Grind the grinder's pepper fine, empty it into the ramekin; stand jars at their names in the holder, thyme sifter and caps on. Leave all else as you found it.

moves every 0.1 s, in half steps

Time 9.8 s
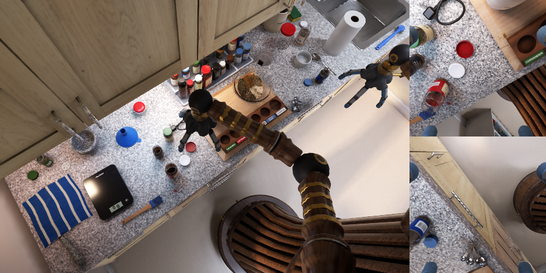C570 R692786416500600500431500428195t500390679i609500679m500609679r391500679e726707317 L497773354500600500569500572195t500610679i610500679m500390679r390500679e584708298

R500498496 L500498496i499500500m500501500r501500500
R497496497502506501500t500506500i494500500m500494500r506500500 L496496494504502502500t500494500i494500500m500506500r506500500
R494494498504516502500t500512500i489500500m500489500r511500500 L489494491507504503500t500488500i488500500m500512500r512500500
R488490497507532505500t500511500i489500500m500489500r511500500 L477488482513510505500t500489500i488500500m500511500r512500500
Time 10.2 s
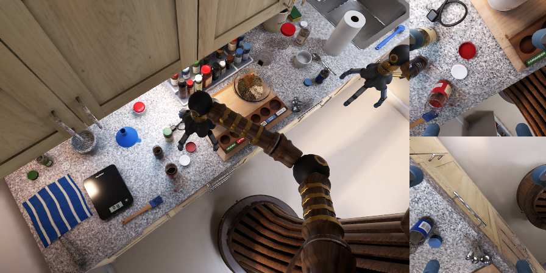C570 R691786416499600502425500434181t500400679i601500679m500601679r399500679e725708316 L495772354498600503571499571181t500600679i600500679m500400679r400500679e584709297

R480486496511550509500t500508500i489500500m500489500r511500500 L462482473519516510500t500492500i489500500m500511500r511500500
R473480497514564513500t500505500i489500500m500489500r511500500 L450478465527520514500t500494500i489500500m500511500r511500500
R470478498515574515500t500505500i489500500m500489500r511500500e443564456 L442474462532524516500t500495500i489500500m500511500r511500500
R468478499516576520500t500506500i489500500m500489500r511500500e430570455 L437474460536526518500t500494500i489500500m500511500r511500500
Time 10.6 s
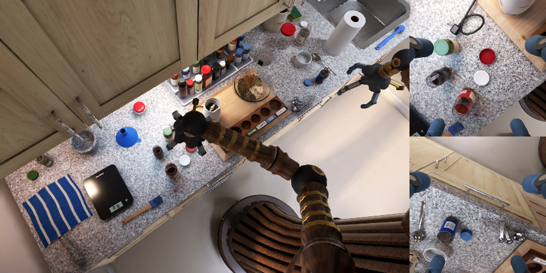C570 R685782417492599514402496478160t500408679i587500679m500587679r413500679e716719306 L483767347490596525582493557159t500592679i587500679m500413679r413500679e584716290

R468478504517576522500t500507500i491500500m500491500r509500500e425568457 L436474462537526516500t500493500i496500500m500504500r504500500
R468476508515572526500t500508500i496500500m500496500r504500500e418566463 L438474463536528513500t500492500i496500500m500504500r504500500
R469474511513570530500t500508500i497500500m500497500r503500500 L438474463536528513500t500491500i497500500m500504500r503500500
R470472513514566534500t500501500i493500500m500493500r507500500 L436472462534528512500t500499500i492500500m500508500r508500500
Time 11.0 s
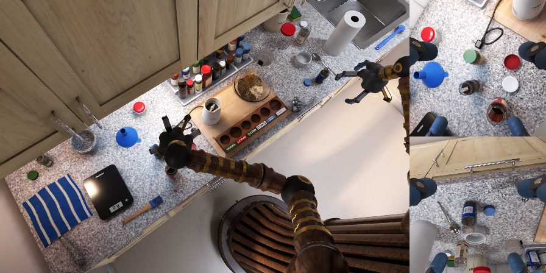C570 R678776420485594531408475531143t500417679i581500679m500581679r419500679e698734297 L470761341489585552593490536143t500582679i581500679m500419679r419500679e578724283

R472470514512564538500t500512500i475500498m500475498r525500498 L439472459534526508500t500488500i475500498m500525498r525500498
R472468514511562541500t500502500i501500500m500501500r499500500 L444470457531524504500t500498500i500500499m500500499r500500499
R471466516509560545500t500501500 L450468455528520501500i507500500m500493500r493500500
R472462519506556548500i513500500m500513500r487500500 L455464453524516495500
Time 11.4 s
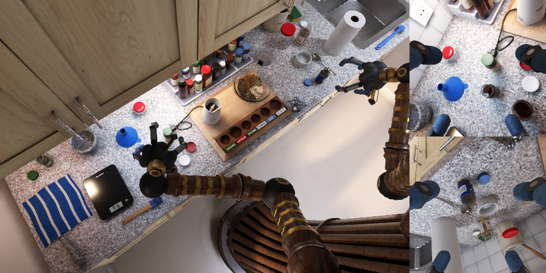C570 R671769424474584548445446564137t500420679i577500679m500577679r423500679e677744293 L458753333497571570598487517137t500579679i577500679m500423679r423500679e563728282

R472460521501552553500 L462462451517510490500
R477464518498542545500 L474466459512504488500
R485474511496526531500 L487476469505500489500
R491480507497518523500t500500499 L495482476501498492500
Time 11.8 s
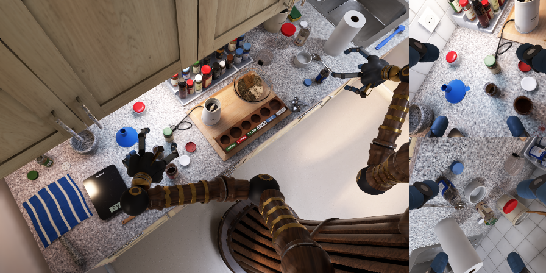C570 R666762429465576555482437575140t500420679i580500679m500580679r420500679e661749298 L453747325504566575597478514140t500580679i579500679m500421679r421500679e550726284

R492480503498516521500 L496482479501498494500e480498500
R492480503496516520500 L489480476501496494500e473528462
R490480504496516520500e475504522 L489482476501496492500e466558416
R485476504494516524500e502500512 L494484473502496490500e465560404
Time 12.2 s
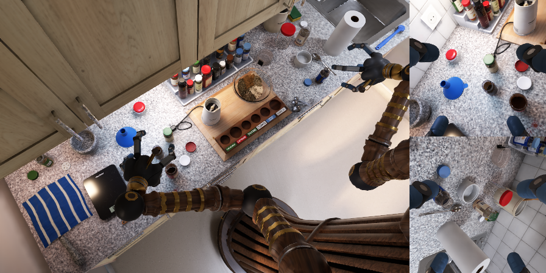C570 R664758431460571558502438578140t500420679i580500679m500580679r420500679e655750302 L451743321506566574595473516140t500580679i579500679m500421679r421500679e545732276

R485470504491518527500e531494504 L495482470500494489500e468546417
R486470507488520528500e548490499 L498478469500492489500e468536423
R489470511490520528500e546492500 L499476471500492489500e466532427
R489468511489518530500e544490504 L499476471501492487500e466526431
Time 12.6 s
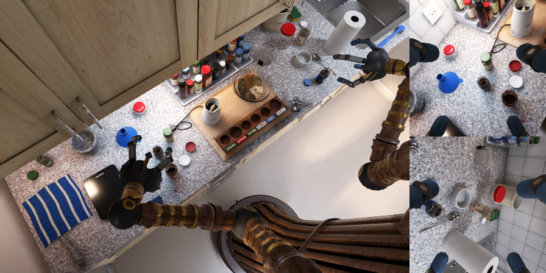C570 R661751433454567558526448581140t500420678i580500679m500580679r420500679e663749303 L451738315507567574591466522140t500580679i579500679m500421679r421500679e538740259

R485466509486518529500e558484503 L495478470501490487500e468520437
R483464508484518528500e561480504 L495478470500490489500e470516442
R484464506484518528500e544486510 L496478468500490489500e470514444
R484466506484518528500 L498476469498490488500e472510449
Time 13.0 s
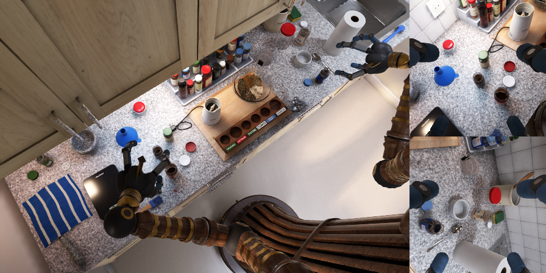C570 R657744435448565556547467582140t500420678i580500679m500580679r420500679e675745304 L450734309507568573586458530140t500580679i579500679m500421679r421500679e531744246

R486466507483518525500 L497478471500488489500e476508455
R487466505482516523500 L497480472500488489500e479506458
R487468505480514522500 L498480473499490491500e478504460
R487468505480514522500 L499476471499490491500e479500463
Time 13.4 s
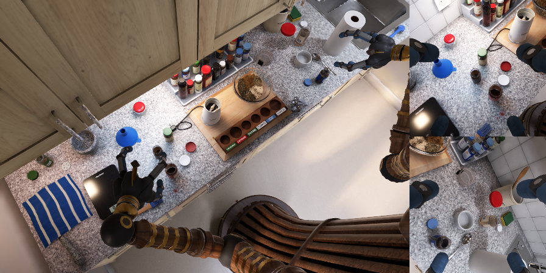C570 R654737437443564552561489579140t500420678i580500679m500580679r420500679e681743309 L450729304506568573580453537140t500580679i579500679m500421679r421500679e526745237

R485464504477518523500 L498476469500488489500e479500463
R481458505475522524500 L495474465500486489500e478500465
R477456508472522525500 L494472463502486490500e478500465
R472452510469526528500 L492470464504486491500e482500466
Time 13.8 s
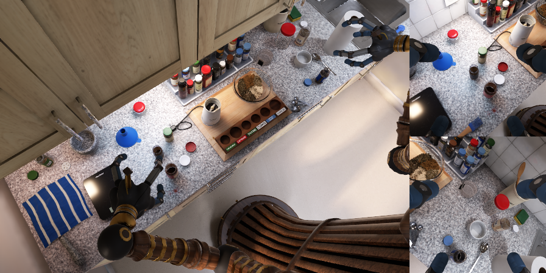C570 R650730439440564549571513569140t500420678i580500679m500580679r420500679e688739316 L449724298504568573572448545140t500580679i579500679m500421679r421500679e521746229

R464446513462534534500 L486466461509486493500e490500472
R456446516462538538500 L482468466517488496500
R455456518469536537500 L482478477521494502500
R461470516480530531500 L483488488521498507500
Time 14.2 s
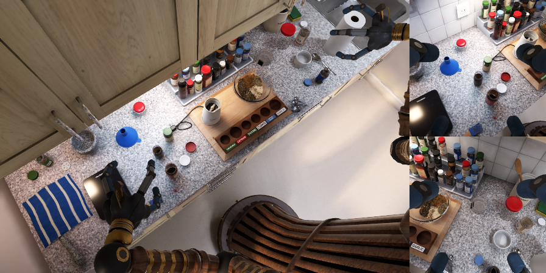C570 R640719444436560548577552537140t500420678i580500679m500580679r420500679e690736324 L445717292499558581568441544140t500580679i579500679m500421679r421500679e521746224

R474482511491520522500 L486496496517502505500
R485490504499512513500 L492500499511502505500
hold
L500500496
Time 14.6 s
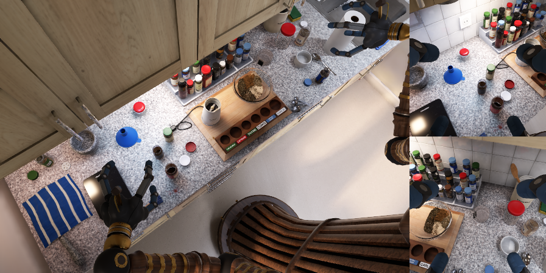C570 R637717446436556552575558530140t500420678i580500679m500580679r420500679e686738324 L443717292498553585570440539140t500580679i579500679m500421679r421500679e523747223

hold
hold
hold
hold
R499496493 L500498496
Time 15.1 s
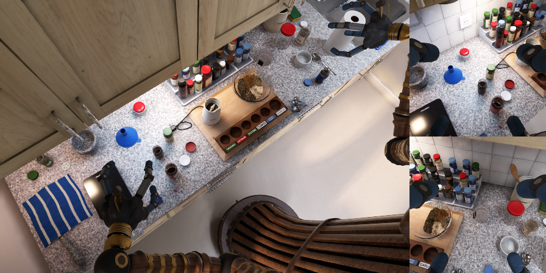C570 R637717446435556552575558531140t500420678i580500679m500580679r420500679e686738324 L443717292498553585570440539140t500580679i579500679m500421679r421500679e524747223

L501498494
hold
R500498496
hold
hold
